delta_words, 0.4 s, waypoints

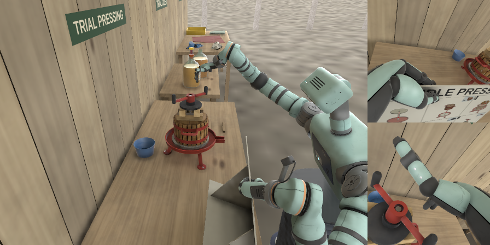R 78 400 1126, -27 96 -8, -75 -15 65, 23, tips 101 29 35, 17 58 105, 4 70 105. L 186 505 543, 19 49 85, 96 -26 -6, 0, tips 12 -33 104, 21 -41 105, 5 -43 106. Base. Camera 816, -1 48 87, 100 2 0

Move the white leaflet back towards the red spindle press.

R down 1 away 1 open 1t500500500i500500500m500500500 L right 12 up 6 away 81 ccw 2 open 1t505469483i494515493m497516489 B500500500
